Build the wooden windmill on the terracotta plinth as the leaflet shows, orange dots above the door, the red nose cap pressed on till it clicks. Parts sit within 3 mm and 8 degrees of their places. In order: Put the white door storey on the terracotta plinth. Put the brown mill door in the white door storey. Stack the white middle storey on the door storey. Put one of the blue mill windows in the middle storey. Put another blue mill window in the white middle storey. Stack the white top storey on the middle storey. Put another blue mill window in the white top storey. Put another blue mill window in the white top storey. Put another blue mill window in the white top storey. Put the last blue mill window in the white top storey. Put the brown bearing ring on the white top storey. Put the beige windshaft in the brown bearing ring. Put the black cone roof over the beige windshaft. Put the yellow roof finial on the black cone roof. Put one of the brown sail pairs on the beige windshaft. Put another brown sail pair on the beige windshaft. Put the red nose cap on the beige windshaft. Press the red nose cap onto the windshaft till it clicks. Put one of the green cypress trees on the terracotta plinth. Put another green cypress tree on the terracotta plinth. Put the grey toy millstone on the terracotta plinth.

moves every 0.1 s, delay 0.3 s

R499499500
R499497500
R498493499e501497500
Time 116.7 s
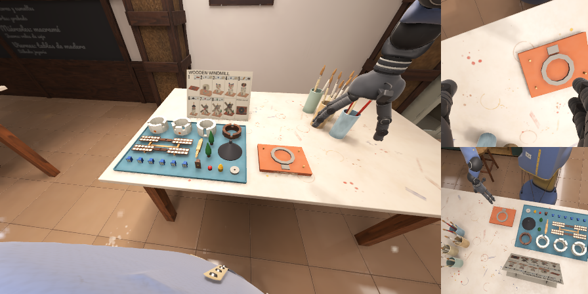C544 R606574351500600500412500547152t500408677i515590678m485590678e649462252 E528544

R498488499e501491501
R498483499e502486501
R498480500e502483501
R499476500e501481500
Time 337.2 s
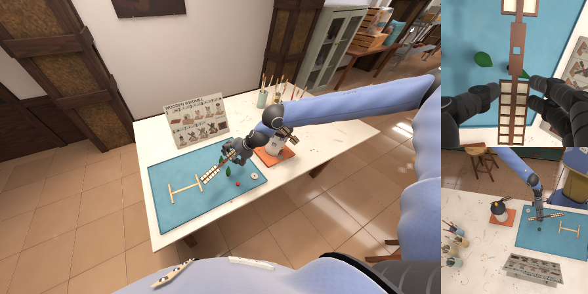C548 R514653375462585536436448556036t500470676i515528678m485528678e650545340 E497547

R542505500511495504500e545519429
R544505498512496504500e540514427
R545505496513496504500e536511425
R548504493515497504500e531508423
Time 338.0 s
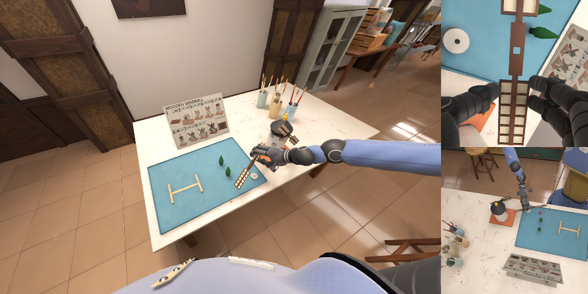C547 R551657377447565555437427526036t500470676i515528678m485528678e688559282 E497547

R547487494519502501500
R544484500519503500500
R542482507519504500500
R541480515519504501500
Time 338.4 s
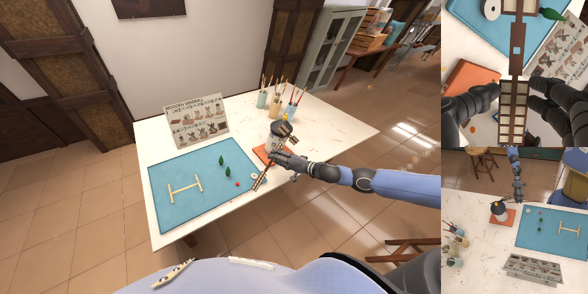C547 R574655373446547570439421505036t500470676i515528678m485528678e695559253 E497547

R539479522519503501500
R536479528519503500500
R531479534518504500500
R522482535514504501500
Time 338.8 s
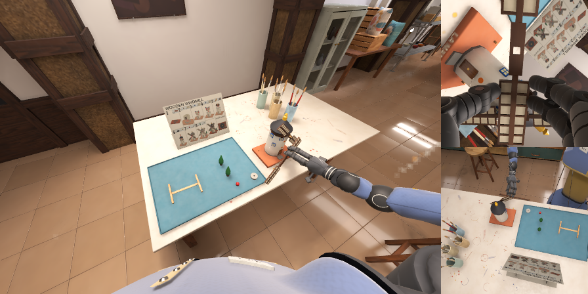C547 R593647377450526583438423487036t500470676i515528678m485528678e696556242 E497547

R509487531510502501500
R500492523506501501500
hold
hold
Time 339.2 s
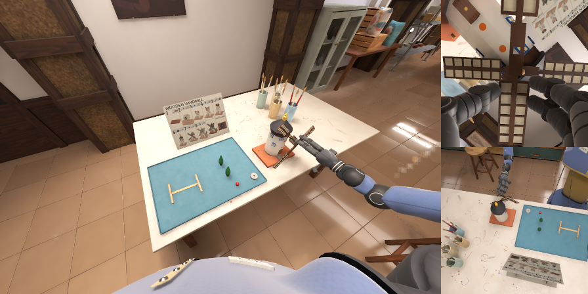C547 R608638390454505589437428471036t500470676i515528678m485528678e695559248 E497547

R498498499
hold
hold
hold
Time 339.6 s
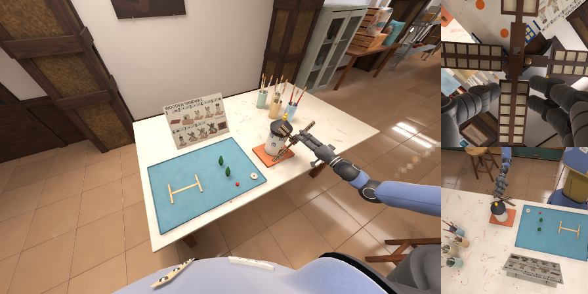C547 R609636396455500589437429468036t500470676i515528678m485528678e695561253 E497547

R499499500
hold
hold
hold
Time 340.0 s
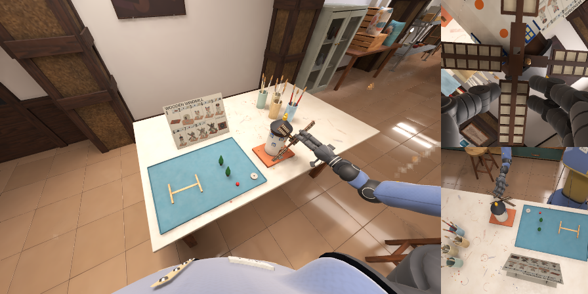C547 R608636396455500589437429468036t500470676i515528678m485528678e695561254 E497547

R498490499501500501500
R497483500503499501500
R497483501
R497487503
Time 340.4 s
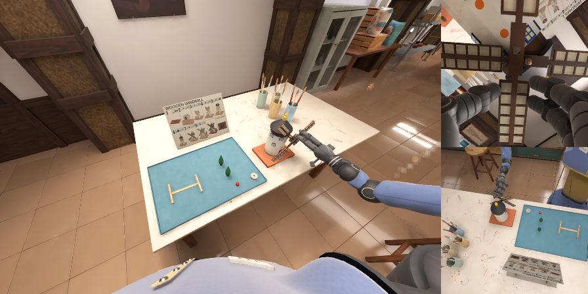C547 R608636396455500589437429468036t500470676i515528678m485528678e694561254 E497547

R497492502
hold
hold
hold
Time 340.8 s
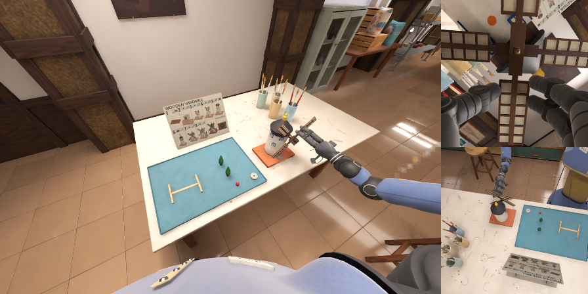C547 R607630398454497589438429466036t500470676i515528678m485528678e695560253 E497547

hold
hold
R499497498
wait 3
R499499500
R498499501
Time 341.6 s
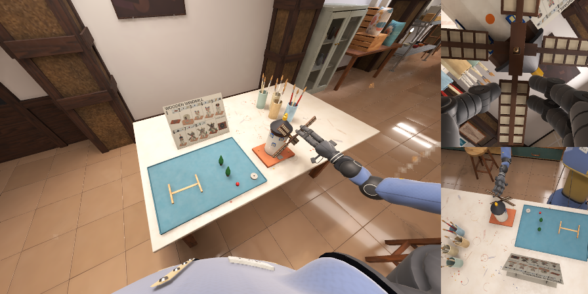C547 R607630397454497589438429466036t500470676i515528678m485528678e695560252 E497547

hold
R498498501
R498498502500500499500
R497498502
R497499502
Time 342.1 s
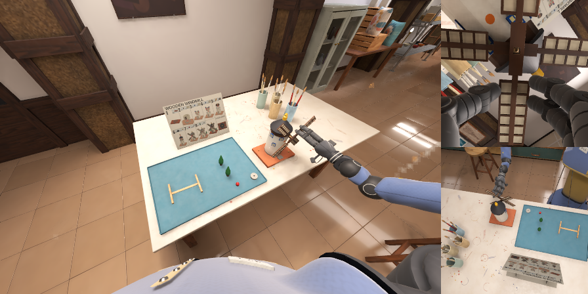C547 R607630398454497589438429466036t500470676i515528678m485528678e695560253 E497547

R497499503
R497498503
R497498503t500518494i500484495
R497498503
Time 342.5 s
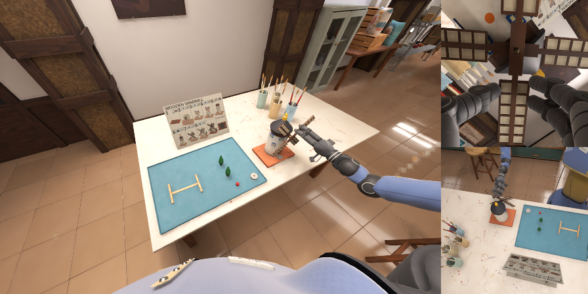C547 R606630399454498589438430466036t500470676i515528678m485528678e695560254 E497547

R497498503
hold
R498499500
hold
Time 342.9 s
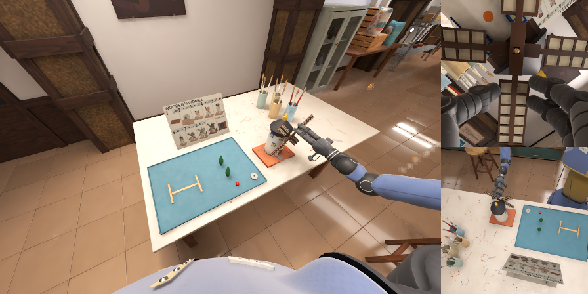C547 R605630401454498589438430466036t500470676i515528678m485528678e694561256 E497547

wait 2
Rt500509498i500492498m500492498
Rt500501500i500499500m500499500
Rt500498500i500501500m500501500
Rt500498500i500503500m500503500
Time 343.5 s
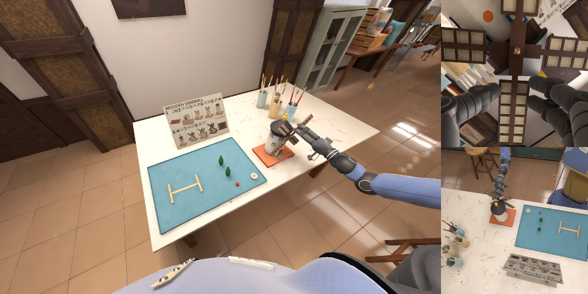C547 R605630402454498589438430466036t500470676i515528678m485528678e694561257 E497547

Rt500497500i500504500m500504500
Rt500495500i500507500m500507500
hold
Rt500497500i500504500m500504500
